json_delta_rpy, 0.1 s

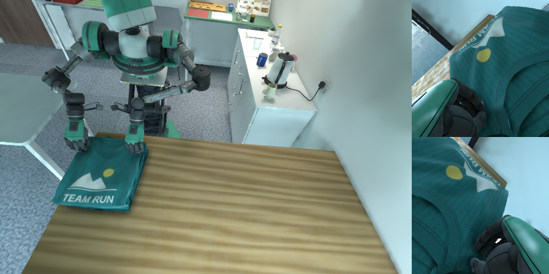R 598 -135 81, -2 -1 -100, 100 6 -2, 13, tips 15 33 124, 21 60 125, 4 61 125, -13 61 122, -28 63 109. L 594 86 81, 0 0 -100, -100 8 0, 0, tips 16 -49 118, 20 -57 123, 4 -57 123, -13 -59 122, -28 -61 109. Base. Camera 1122 359 829, -64 7 -76, -1 99 10

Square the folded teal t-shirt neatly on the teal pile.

{"right": {"position": {"x": 0.6, "y": 0.0, "z": -0.4}, "grip": 0.01, "thumb": {"thumb_x": 1.0, "thumb_y": 8.2, "thumb_z": -3.0}, "index": {"index_x": 0.0, "index_y": -3.8, "index_z": -1.1}, "middle": {"middle_x": 0.0, "middle_y": -2.9, "middle_z": -0.9}, "ring": {"ring_x": -0.5, "ring_y": -1.1, "ring_z": 0.0}, "little": {"little_x": -0.5, "little_y": -1.0, "little_z": 0.0}}, "left": {"position": {"x": 0.6, "y": -0.2, "z": -0.2}, "thumb": {"thumb_x": -0.5, "thumb_y": 0.6, "thumb_z": 1.2}, "index": {"index_x": 0.2, "index_y": 1.6, "index_z": -0.3}, "middle": {"middle_x": -0.1, "middle_y": 1.2, "middle_z": 0.1}, "little": {"little_x": 0.0, "little_y": 1.4, "little_z": 0.0}}}
